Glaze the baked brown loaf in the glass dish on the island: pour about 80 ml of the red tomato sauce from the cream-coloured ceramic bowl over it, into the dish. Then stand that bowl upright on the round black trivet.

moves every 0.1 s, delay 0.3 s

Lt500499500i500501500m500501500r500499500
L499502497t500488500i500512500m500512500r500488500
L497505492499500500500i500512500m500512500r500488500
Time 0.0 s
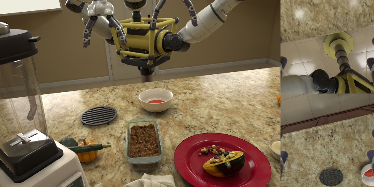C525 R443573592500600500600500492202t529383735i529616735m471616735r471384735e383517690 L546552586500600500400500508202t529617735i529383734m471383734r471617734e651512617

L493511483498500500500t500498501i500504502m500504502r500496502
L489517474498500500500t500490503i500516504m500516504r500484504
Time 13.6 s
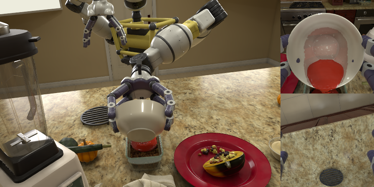C525 R443573592500600500600500492202t529383735i529616735m471616735r471384735e383517690 L494597402496521402400500504149t530584735i529410735m471417735r471577735e588540548

L500499495
L500498496
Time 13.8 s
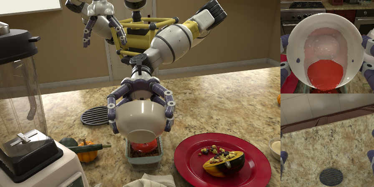C525 R443573592500600500600500492202t529383735i529616735m471616735r471384735e384517690 L494597400496521402400500504149t530584735i529410735m471417735r471577735e587540548

L500498497
L500498498
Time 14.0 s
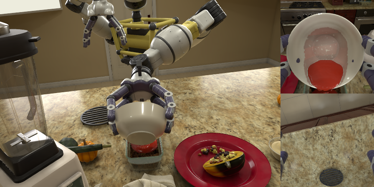C525 R443573592500600500600500492202t529383735i529616735m471616735r471384735e383517690 L494597399496521402400500504149t530584735i529410735m471417735r471577735e587541547

L500499498
L500499498
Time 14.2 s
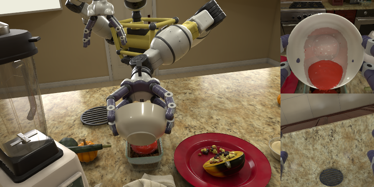C525 R443573592500600500600500492202t529383735i529616735m471616735r471384735e384517690 L494597398496521402400500504149t530584735i529410735m471417735r471577735e586541547

L500499498
L500499498i501528501m501533499r501468497
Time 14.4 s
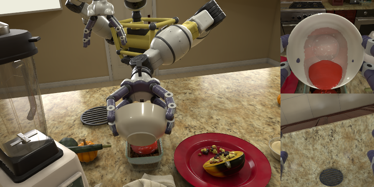C525 R443573592500600500600500492202t529383735i529616735m471616735r471384735e383517690 L494597398496521402400500504149t530584735i529410735m471417735r471577735e586541547

L501499498i501528501m501533499r501468497
L501499497i501528502m501533499r501469498
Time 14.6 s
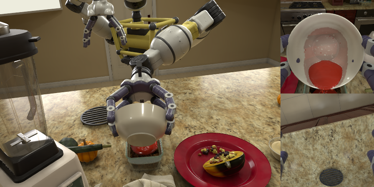C525 R443573592500600500600500492202t529383735i529616735m471616735r471384735e383517690 L494597397496521402400500504149t530584735i529410735m471417735r471577735e586541547

L501498497501500500500i501528502m501533499r501469498
L500498498504500500500
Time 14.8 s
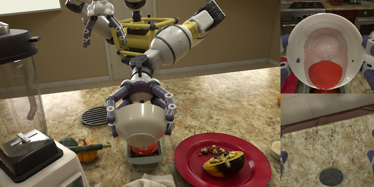C525 R443573592500600500600500492202t529383735i529616735m471616735r471384735e383517690 L494597396496521402400500504148t530584735i529410735m471417735r471577735e585541547

L499497499508500500500
L499497499511500500500
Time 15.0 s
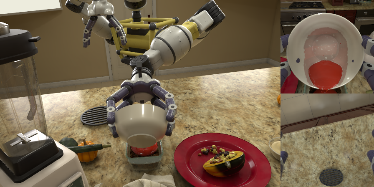C525 R443573592500600500600500492202t529383735i529616735m471616735r471384735e383517690 L494597396496523403400500504149t530584735i529410735m471417735r471577735e585541547

L500496499513500500500i501528502m501533499r501469498
L500496500514500500500i501528502m501533499r501469498
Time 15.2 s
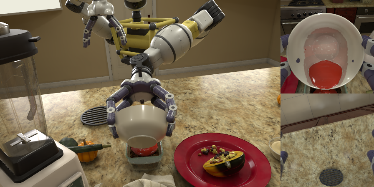C525 R443573592500600500600500492202t529383735i529616735m471616735r471384735e383517690 L494598395496529404400500504149t530584735i529410735m471417735r471577735e584540548

L500494502516500500500i501528502m501533499r501469498
L500493505517499500500i501528502m501533499r501469498
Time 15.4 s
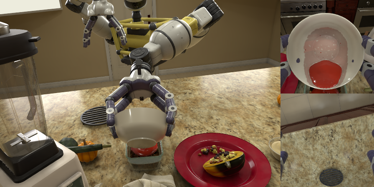C525 R443573592500600500600500492202t529383735i529616735m471616735r471384735e383517690 L494598395496536407400500504149t530584735i529410735m471417735r471577735e583537549

L498492507517499500500i501528502m501533499r501469498
L498493508517500500500i501528502m501533499r501469498
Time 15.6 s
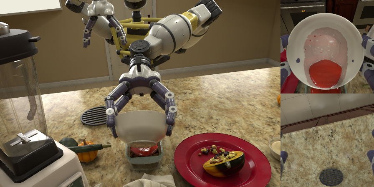C525 R443573592500600500600500492202t529383735i529616735m471616735r471384735e384517690 L494598396497551414400500504149t530584735i529410735m471417735r471577735e581535550

L499495507513500500500i501528502m501533499r501469498
L500497505508500500500i501528502m501533499r501469498
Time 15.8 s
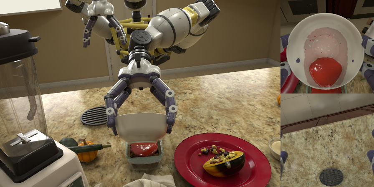C525 R443573592500600500600500492202t529383735i529616735m471616735r471384735e384517690 L493597398497562421400500504149t530584735i529410735m471417735r471577735e578534550

L499498502503499500500i501528502m501533499r501469498
Li501528502m501533499r501469498
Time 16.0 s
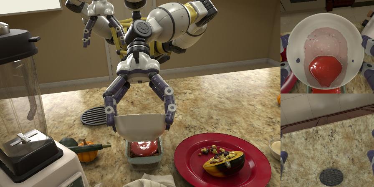C525 R443573592500600500600500492202t529383735i529616735m471616735r471384735e384517690 L493596399497568427400500505149t530584735i529410735m471417735r471577735e575535549

Li501528502m501533499r501469498
L501498501i501528502m501533499r501469498
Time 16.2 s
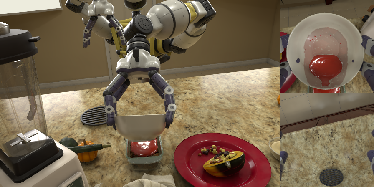C525 R443573592500600500600500492202t529383735i529616735m471616735r471384735e384517690 L493596400497570429400500504149t530584735i529410735m471417735r471577735e574536548

Li501528502m501533499r501469498
Li501528502m501533499r501469498
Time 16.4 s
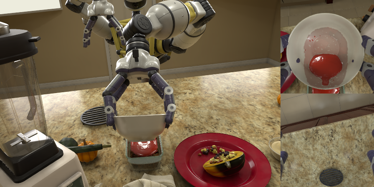C525 R443573592500600500600500492202t529383735i529616735m471616735r471384735e384517690 L493596400497570429400500504149t530584735i529410735m471417735r471577735e573536548

Li501528502m501533499r501469498
Li501528502m501533499r501469498
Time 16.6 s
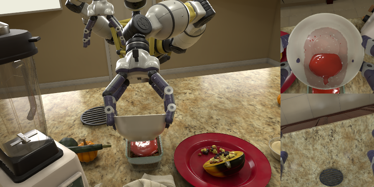C525 R443573592500600500600500492202t529383735i529616735m471616735r471384735e383517690 L493596400497570429400500504149t530584735i529410735m471417735r471577735e574535549

Li501528502m501533499r501469498
Li501528502m501533499r501469498
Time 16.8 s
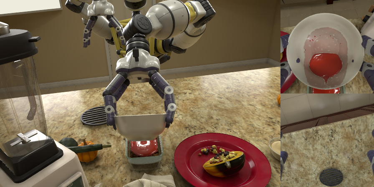C525 R443573592500600500600500492202t529383735i529616735m471616735r471384735e383517690 L493596400497570429400500504149t530584735i529410735m471417735r471577735e574535549

Li501528502m501533499r501469498
Li501528502m501533499r501469498
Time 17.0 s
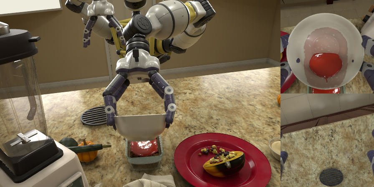C525 R443573592500600500600500492202t529383735i529616735m471616735r471384735e383517690 L493596400497570429400500504149t530584735i529410735m471417735r471577735e574535549

Li501528502m501533499r501469498
Li501528502m501533499r501469498
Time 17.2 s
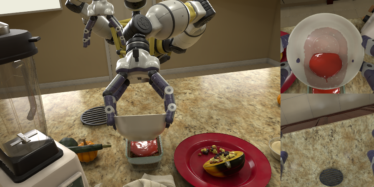C525 R443573592500600500600500492202t529383735i529616735m471616735r471384735e383517690 L493596400497570429400500504149t530584735i529410735m471417735r471577735e574535549

Li501528502m501533499r501469498
Li501528502m501533499r501469498
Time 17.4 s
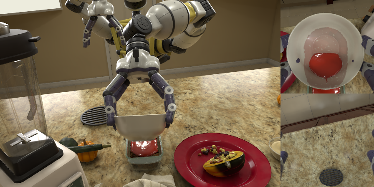C525 R443573592500600500600500492202t529383735i529616735m471616735r471384735e383517690 L493596400497570429400500504149t530584735i529410735m471417735r471577735e574535549

Li501528502m501533499r501469498
Li501528502m501533499r501469498
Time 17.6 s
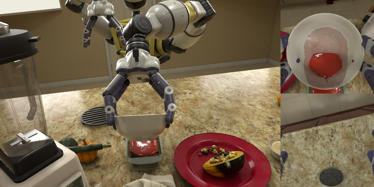C525 R443573592500600500600500492202t529383735i529616735m471616735r471384735e383517690 L493596400497570429400500504149t530584735i529410735m471417735r471577735e574535549

L498499503i502528502m501533499r501469498
L496499506501500500500i502528502m501533499r501469498
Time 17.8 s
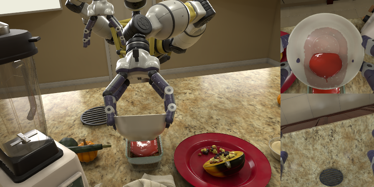C525 R443573592500600500600500492202t529383735i529616735m471616735r471384735e383517690 L493596400497570429400500504149t530584735i529410735m471417735r471577735e574535549

L492499513502500500500i502528502m502533499r501469498
L487499521504500500500i502528502m502533499r501469498
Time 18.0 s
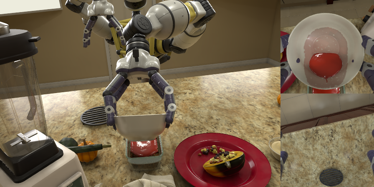C525 R443573592500600500600500492202t529383735i529616735m471616735r471384735e383517690 L493596401497570429400500504149t530584735i529410735m471417735r471577735e574535549

L481500529505500500500i502528502m502533499r502469498e497494503
L476500535507500500500i502528502m502533499r502469498e494494503
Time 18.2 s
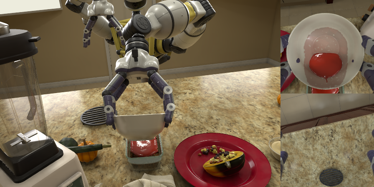C525 R443573592500600500600500492202t529383735i529616735m471616735r471384735e383517690 L492597403497571430400500504149t530584735i529410735m471417735r471577735e574534549

L474501540508500500500i502528502m502533499r502469498
L472501543509500499500i502528502m502533499r502469498e492496502
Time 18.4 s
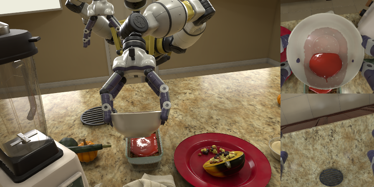C525 R443573592500600500600500492202t529383735i529616735m471616735r471384735e383517690 L488597409497573432400500504149t530584735i529410735m471417735r471577735e574533550

L471500544509500499500i502528502m502533499r502469498e492502498
L472502543510500500500i502527502m502533499r502469498e489500499
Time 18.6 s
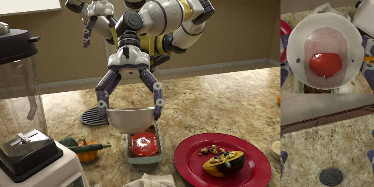C525 R443573592500600500600500492202t529383735i529616735m471616735r471384735e384517690 L483598418497577436400499504149t530584735i529410735m471417735r471577735e572531551

L472503543510500500500i502527502m502533499r502469498e486495502
L471501543509500500500t499480501i502527502m502533499r502469498e484493503
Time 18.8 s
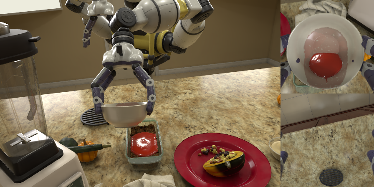C525 R443572592500600500600500492202t529383735i529616735m471616735r471384735e384517690 L477598428498580440400500504149t530584735i529410735m471417735r471577735e571531551

L471502543509500500500i502528502m502533499r502469498e484496502
L472506542509500499500i502528502m502533499r502469498e487506496
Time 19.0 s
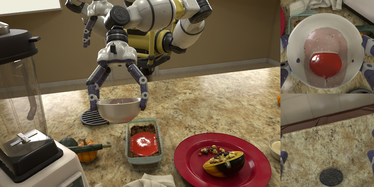C525 R443573592500600500600500492202t529383735i529616735m471616735r471384735e384517690 L471599437498584446400500504149t530584735i529410735m471417735r471577735e569530552

L472509542509500500500i502527501m502533499r502469498e487508494
L473511541509500500500i502527501m502533499r502469498
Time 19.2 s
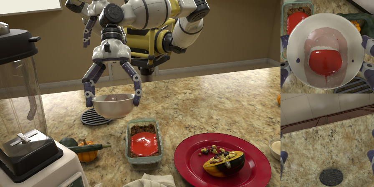C525 R443573592500600500600500492202t529383735i529616735m471616735r471384735e384517690 L464600450498588452400500504149t529585735i529410735m471417735r471577735e566529553

L474512542509501500500i502527501m502533499r502469498
L473513541508501500500i502527502m502533499r502469498
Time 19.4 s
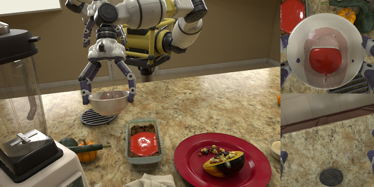C525 R443573592500600500600500492202t529383735i529616735m471616735r471384735e384517690 L459602457498590455400500503149t529585735i529410735m471417735r471577735e564530551

L473515540508500500500i502527502m502533499r502469498e484507496
L476515537508500500500i502527502m502533499r502469498e487515491
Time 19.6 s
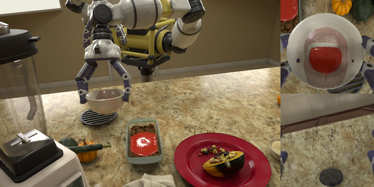C525 R443572592500600500600500492202t529383735i529616735m471616735r471384735e384517690 L454605466498592461400500504149t529585735i529410735m471417735r471577735e561530552

L479519532508500500500i502527502m502533499r502469498e489518490
L484520524506500500500i502527502m502533499r502469498e491516491
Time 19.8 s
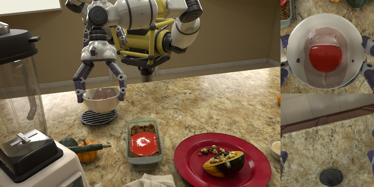C525 R443573592500600500600500492202t529383735i529616735m471616735r471384735e384517690 L447609477499594466400500503149t529585735i529410735m471417735r471577735e558530552

L488522518i502527502m502533499r502469498e494513493
L493521510503501500500i502527502m502533499r502469498
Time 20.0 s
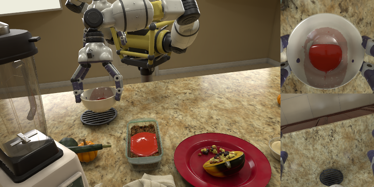C525 R443573592500600500600500492202t529383735i529616735m471616735r471384735e384517690 L444612482499595469400500503149t529585735i529410735m471417735r471577735e556534550

L498517505i502527502m502533499r502469498
L500512501i502527502m502533499r502469498
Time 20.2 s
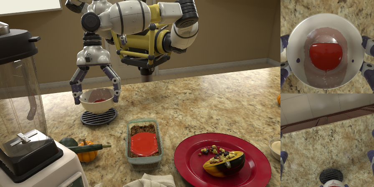C525 R443573592500600500600500492202t529383735i529616735m471616735r471384735e384517690 L442617487499596472400500503149t529585735i529410735m471417735r471577735e554536549

L500508501i502527502m502533499r502469498
L500504501i502527502m502533499r502469498
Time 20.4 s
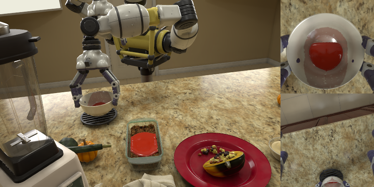C525 R443573592500600500600500492202t529383735i529616735m471616735r471384735e384517690 L441622488500596473400501504149t529585735i529410735m471417735r471577735e554538548

Li502527502m502533499r502469498
L500502500i502527502m502533499r502469498
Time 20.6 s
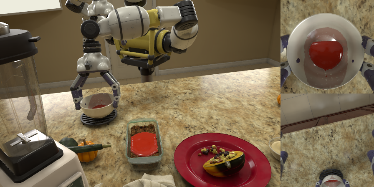C525 R443572592500600500600500492202t529383735i529616735m471616735r471384735e383517690 L441623488499596473400500504149t529584735i529410735m471417735r471577735e554538548

Li502527502m502533499r502469498
Li502527502m502533499r502469498
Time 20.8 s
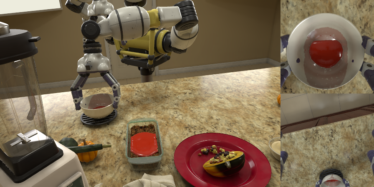C525 R443572592500600500600500492202t529383735i529616735m471616735r471384735e383517690 L441624488499596473400500504149t529584735i529410735m471417735r471577735e554538547

Li502527502m502533499r502469498
Li502527502m502533499r502469498
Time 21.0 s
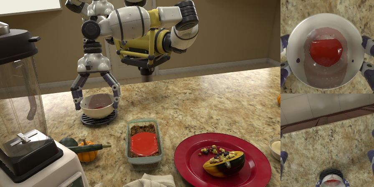C525 R443573592500600500600500492202t529383735i529616735m471616735r471384735e383517690 L441624488499596473400500504149t529584735i529410735m471417735r471577735e554539547

Li502527502m502533499r502469498
Li502527502m502533499r502469498
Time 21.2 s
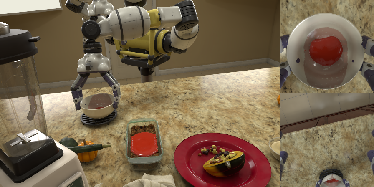C525 R443573592500600500600500492202t529383735i529616735m471616735r471384735e383517690 L441624488499596473400500504149t529584735i529410735m471417735r471577735e554539547

L500499500500500500500i502527502m502533499r502469498
Li502527502m502533499r501469498
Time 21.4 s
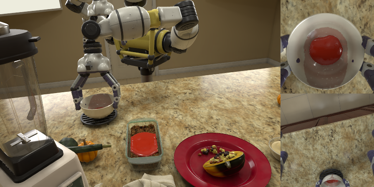C525 R443573592500600500600500492202t529383735i529616735m471616735r471384735e383517690 L441624488499596473400500504149t529584735i529410735m471417735r471577735e554539547

Li502527502m502533499r501469498
Li502527502m502533499r501469498
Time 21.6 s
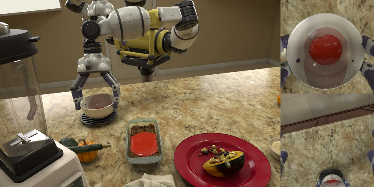C525 R443573592500600500600500492202t529383735i529616735m471616735r471384735e383517690 L441624488498596473400499504149t529585735i529410735m471417735r471577735e555538547

Li502527502m501533499r501469498
L500499500i502527502m501533499r501469498
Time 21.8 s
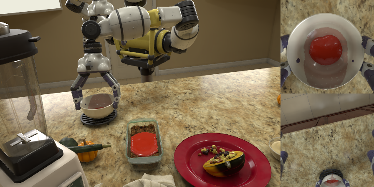C525 R443573592500600500600500492202t529383735i529616735m471616735r471384735e383517690 L441624488498596473400499504149t529584735i529410735m471417735r471577735e554538547

Li502527502m501533499r501469498
Li502527502m501533499r501469498
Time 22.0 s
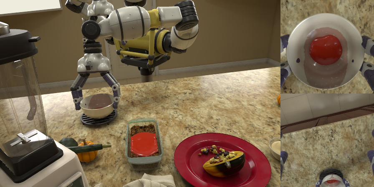C525 R443573592500600500600500492202t529383735i529616735m471616735r471384735e383517690 L441624488498596473400499504149t529585735i529410735m471417735r471577735e554538547

L500500500t500481500i501525501m501530499r501472498
Lt500492500i501511501m501513500r501487500
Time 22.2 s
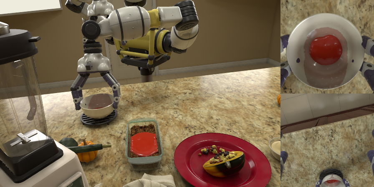C525 R443573592500600500600500492202t529383735i529616735m471616735r471384735e384517690 L441624488498596473400499504149t529585735i529410735m471417735r471577735e554538547

Lt500501500i500500501m500499500r500501500
Lt500503500i500498500m500498500r500503500
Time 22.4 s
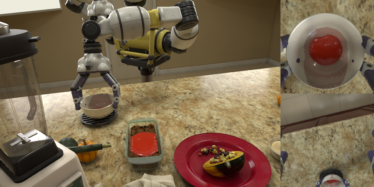C525 R443573592500600500600500492202t529383735i529616735m471616735r471384735e384517690 L441624488498596473400499504149t529585735i529410735m471417735r471577735e555538547

Lt500504500i500496500m500496500r500504500
Lt500511500i500488500m500487500r500520500
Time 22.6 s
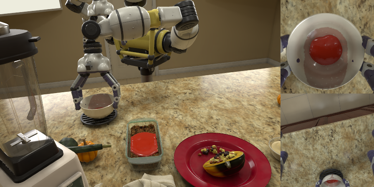C525 R443573592500600500600500492202t529383735i529616735m471616735r471384735e384517690 L441624488498596474400499504153t530586735i529408735m471415735r471578735e554538547

Lt500513499i500483499m500483499r500525499
Lt500510500i500490500m500489500r500517500
